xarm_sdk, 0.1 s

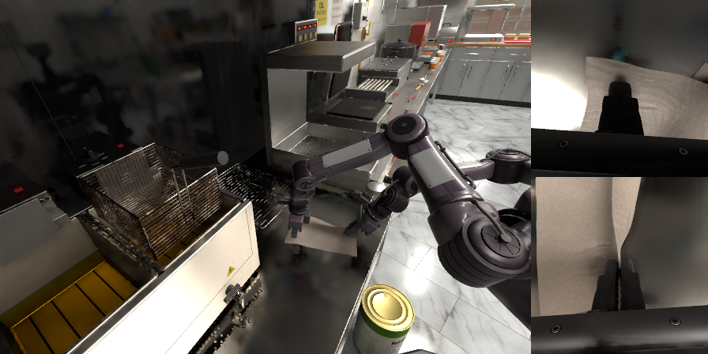R 449 261 25, 28 49 -82, 87 -50 0, 3. L 490 449 16, 4 10 -99, 92 -39 0, 0. Camera -156 626 720, 83 -11 -55, -18 -98 -7
right.set_servo_cartesian([448.6, 260.6, 24.6, -180.0, -34.8, 60.0])
right.set_gripper_position(22)
left.set_servo_cartesian([489.6, 449.3, 16.1, -179.9, -6.0, 66.8])
left.set_gripper_position(0)

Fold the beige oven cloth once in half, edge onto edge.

right.set_servo_cartesian([448.8, 260.7, 24.2, -180.0, -34.8, 60.1])
right.set_gripper_position(39)
left.set_servo_cartesian([492.2, 449.1, 22.9, -179.8, -6.0, 66.8])
